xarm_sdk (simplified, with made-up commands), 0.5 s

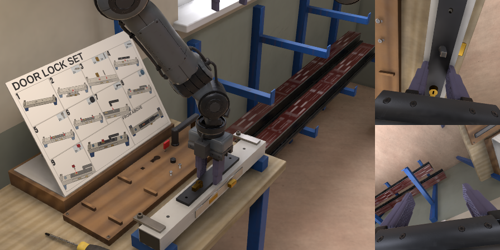R 547 -24 1225, 0 0 -100, 0 100 0, 94. L 158 322 969, 1 0 -100, -93 -36 -1, 35. Base. Camera -653 919 1719, 71 -47 -52, -55 -83 0
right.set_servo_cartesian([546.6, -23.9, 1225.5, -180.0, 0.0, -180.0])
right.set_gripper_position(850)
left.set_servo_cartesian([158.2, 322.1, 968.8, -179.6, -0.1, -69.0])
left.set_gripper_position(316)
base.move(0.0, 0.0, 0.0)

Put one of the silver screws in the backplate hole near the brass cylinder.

left.set_servo_cartesian([158.5, 321.9, 968.7, -180.0, -0.4, -68.9])
left.set_gripper_position(470)
base.move(-0.1, 0.2, 0.0)
